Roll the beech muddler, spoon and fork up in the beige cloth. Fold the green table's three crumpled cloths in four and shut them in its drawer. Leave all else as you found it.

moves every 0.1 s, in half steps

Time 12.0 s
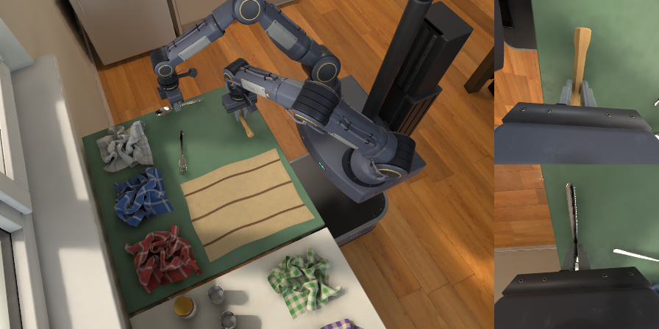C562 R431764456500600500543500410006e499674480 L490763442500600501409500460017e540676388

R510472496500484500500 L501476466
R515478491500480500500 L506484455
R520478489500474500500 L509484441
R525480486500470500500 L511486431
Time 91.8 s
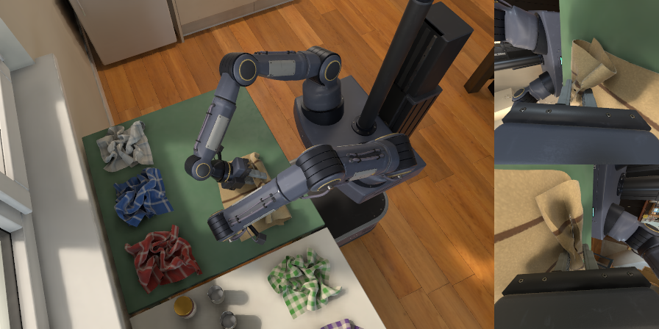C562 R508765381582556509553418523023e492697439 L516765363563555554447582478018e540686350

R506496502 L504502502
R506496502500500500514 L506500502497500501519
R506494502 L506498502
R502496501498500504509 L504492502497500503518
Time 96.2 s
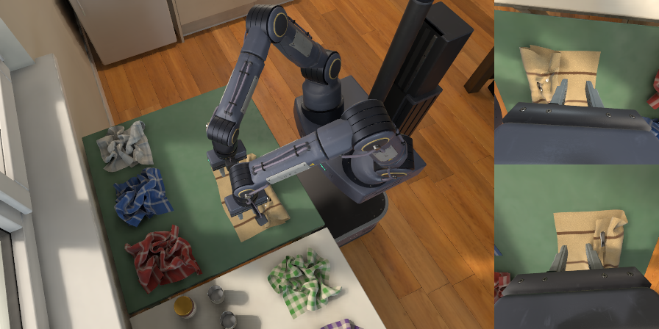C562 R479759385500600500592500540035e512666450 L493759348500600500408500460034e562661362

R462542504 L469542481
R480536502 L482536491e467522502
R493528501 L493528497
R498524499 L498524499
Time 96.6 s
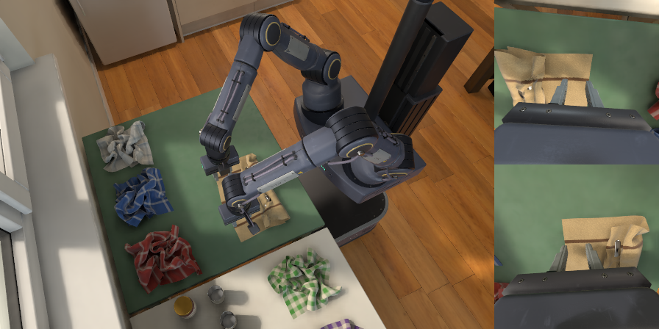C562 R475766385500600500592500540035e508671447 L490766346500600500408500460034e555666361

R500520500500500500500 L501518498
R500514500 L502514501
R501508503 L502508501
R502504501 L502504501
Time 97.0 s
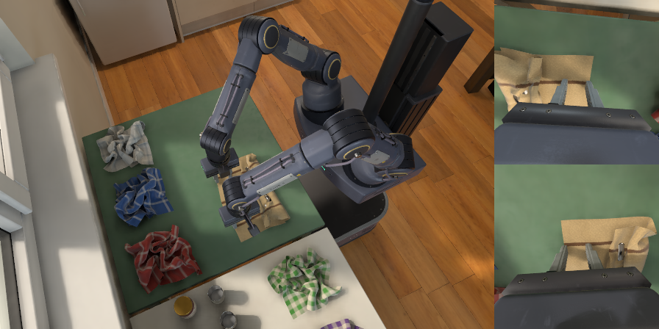C562 R474769385500600500592500540035e507672446 L490769345500600500408500460034e554667360

hold
hold
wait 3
R502502501 L501502503
R501504503 L501504503
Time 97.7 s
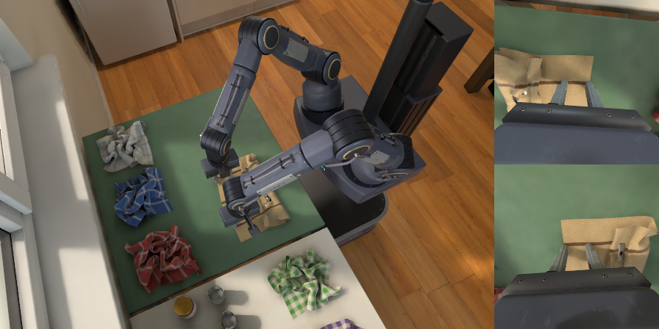C562 R474770385500600500592500540035e507672446 L490770345500600500408500460034e553667360

R501506503 L502506501
R502506501 L502506501
hold
R502506501500500500495 L502506501501500498495
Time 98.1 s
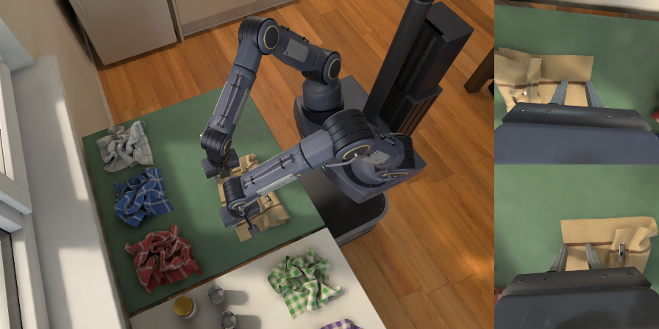C562 R474770385500600500592500540035e506673446 L490770345500600500408500460034e553667360

hold
R501506503500500500495
L502504501
R502504501
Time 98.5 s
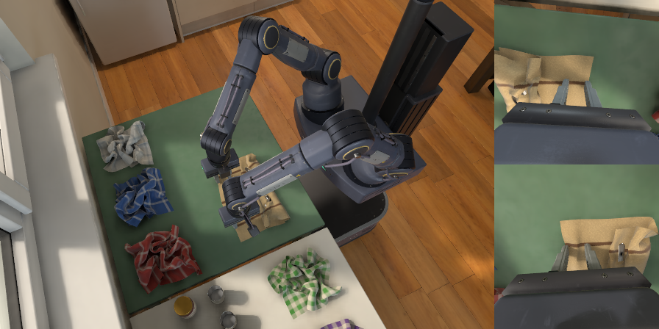C562 R474770385500600500592501540031e506673446 L489770345500600500408500460030e553668360

hold
R502504501500500500495 L504504502500500500496
hold
R504504502500500500490 L506506502500500500495
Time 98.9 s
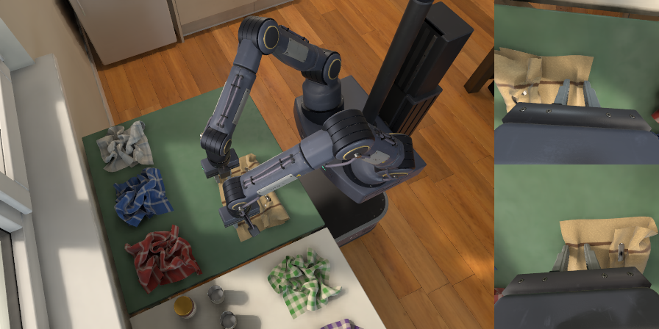C562 R474770385500600500592501540022e506673446 L489770345499600500408499460022e553667360

R505504504 L506504502
R505504504500500500496 L507504503501500498495
R506504502
R506504502501500498495 L506506502501500498495
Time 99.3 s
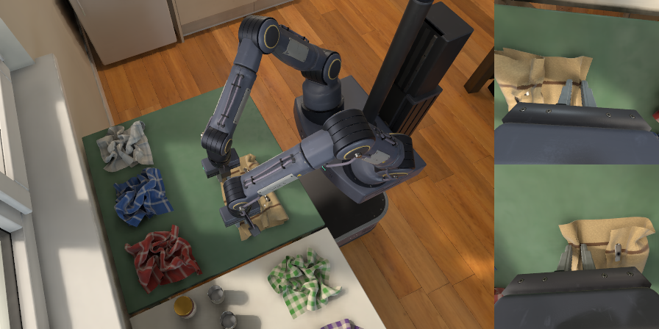C562 R475770385499600499592501540013e507672446 L490770346500600500408500460013e554667360

R507506503 L507506503
R505506504500500500497 L507504503500500500497
R507504505 L507504503
R507504505503500499497 L506506502499500497497
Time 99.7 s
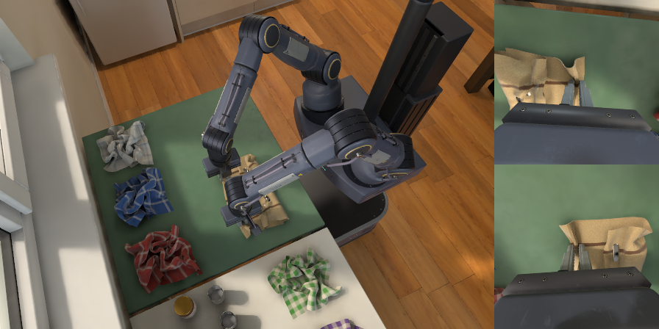C562 R476770386499600499592501539008e507672446 L491770346499600500408499460005e554667360

L506506502
R506506502 L506506500500500500500
L508504501
R507506503 L508506501
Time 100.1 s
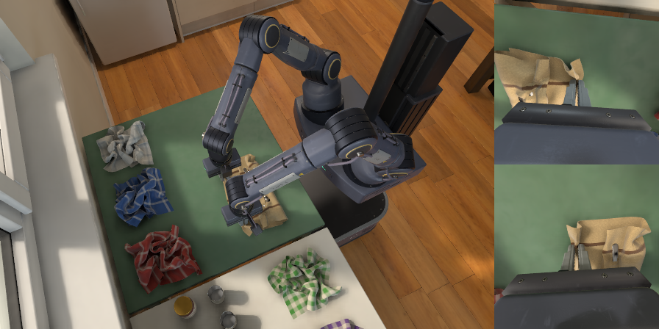C562 R476770386500600500592500539008e507672446 L491770346499600500408499460004e554666361

R507506505 L507506503
R507506505
hold
R505504504
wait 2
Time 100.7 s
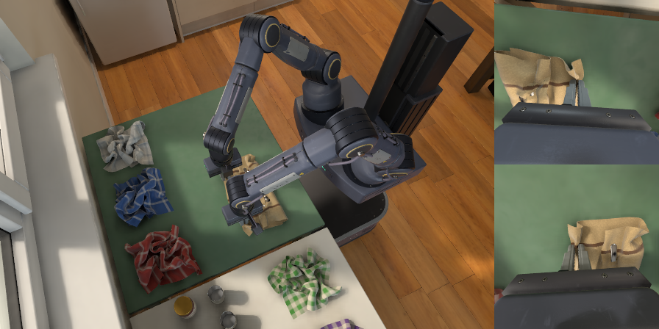C562 R477770386500600500592500539008e507671446 L491770346499600500408499460004e555666361

hold
L506504500
R504502502 L506502500501500498500
R504496502 L504498500502500496495
R503492503 L504492500
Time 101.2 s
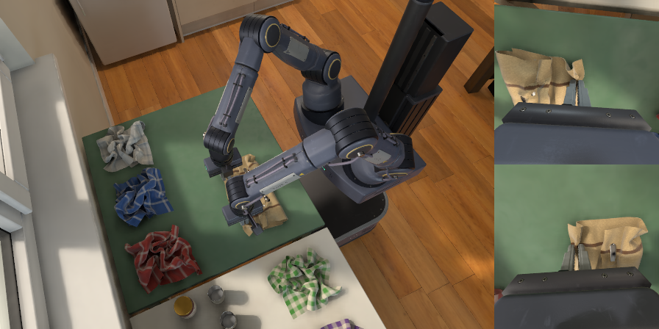C562 R477770386500600500592500539008e507671446 L492770346500600500408500460004e555666360

R505484504500498500500 L504484502
R507478503 L507476503
R511472505499500502500 L509472504499500502500
R513470505498500506500 L513472505498500506500
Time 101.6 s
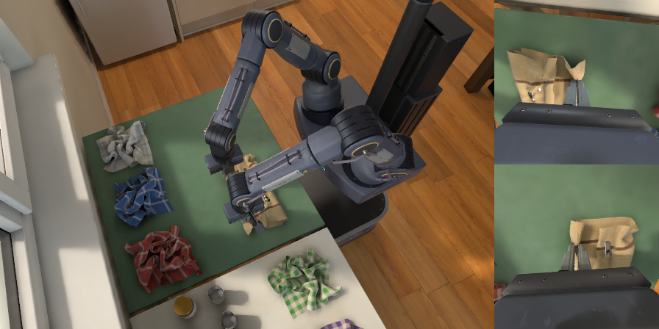C562 R478765387499600500592501540008e509669448 L493765347500600500408500460002e557664361

R519466508495500511500 L519468508495500511500
R524466510495500513500 L524466510494500515500
R528470511494500515500 L526468511494500515500
R528472511493500517500 L527472513492500514500
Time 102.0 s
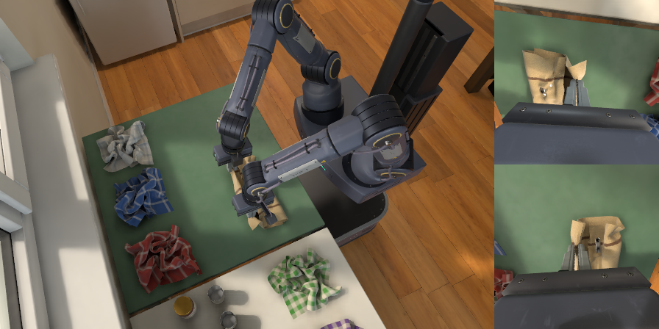C562 R482759388491599496591510540008e516662453 L497759349491600496409490460002e568658362

R531476513492500519500 L531476515493500517500
R534478516492500519500 L535478514492500519500
R537486515492500519500 L536484513492500520500
R535494514492500520500 L535492514490500520500
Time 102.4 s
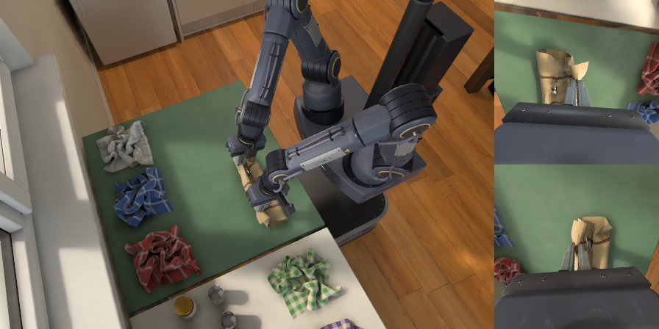C562 R489755391477597490589525539008e525656460 L504755351478597490411476461002e580652364

R533498514492500520500 L535498514492500520500
R533500515492500520500 L533500514492500520500
R531502513492500519500 L531502513492500520500
R530502512492500519500 L531502513492500519500
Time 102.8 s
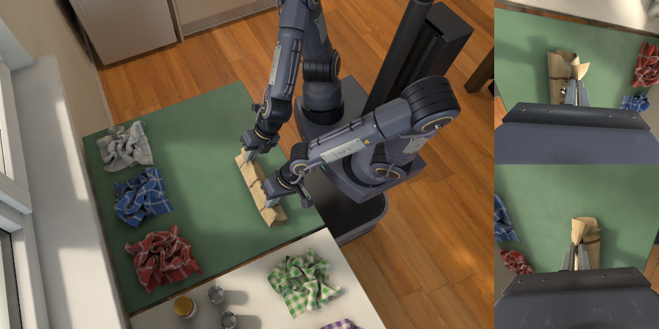C562 R496755394463592484584540537008e533652463 L511755354463592484416460464002e591650366

R526504511493500517500 L528504511493500517500
R524508510494500515500 L526506511494500515500
R520510510495500513500 L525510512495500513500e513492538
R518512509495500513500 L523512512495500513500e502492553
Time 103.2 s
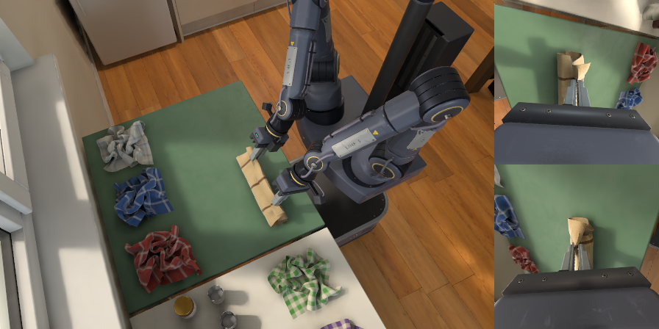C562 R501757397452585479578552534007e540650462 L517757357452586480422448466002e596648371

R517512507495500511500 L518512509494500510500e496494557
R513510505497500507500 L515510506495500507500e493498553
R507506503498500504500 L509506504498500504500e494500545
R504502502499500502500 L506502502e495500533
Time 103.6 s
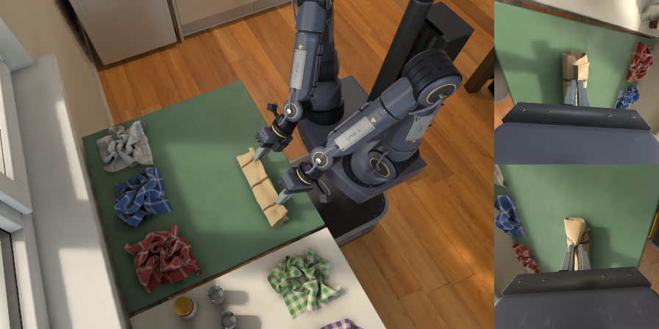C562 R503759397448582477575557533007e543650460 L519759358449583478424444467002e595647382

L504500502499500502500e498500516
R501500503
hold
hold
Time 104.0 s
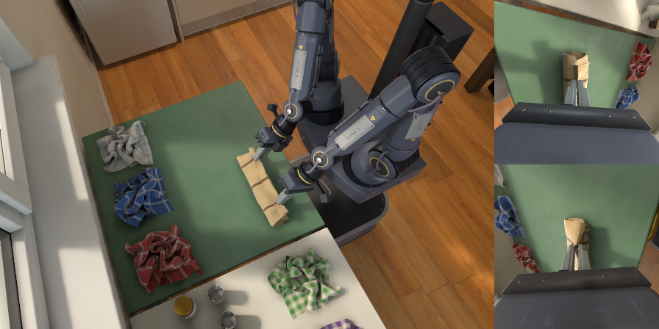C562 R503759398448582477575557533007e543650459 L519759358448583477424444467002e595648384

R502500501 L504500502
R504500502
R506500502 L507502503
R507502503 L509504504500498500500
